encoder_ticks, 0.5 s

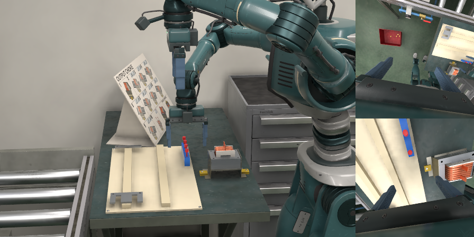R joints 87 56 -110 118 -100 68 -27, 377 -216 107, 0 7 -100, -100 0 0, 104. L joints 135 46 -111 96 -59 100 -133, 430 234 442, 0 0 -100, 0 -100 0, 110. Torso joints 482. Base. Camera 515 1585 788, -6 -95 -31, -100 6 -1
3037,2689,801,3393,907,2822,1746,104,3583,2568,788,3138,1381,3184,537,110,482,0,0,2048

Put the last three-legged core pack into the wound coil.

3010,2438,851,3116,977,2828,1709,104,3584,2568,788,3138,1382,3184,536,110,482,0,0,2048
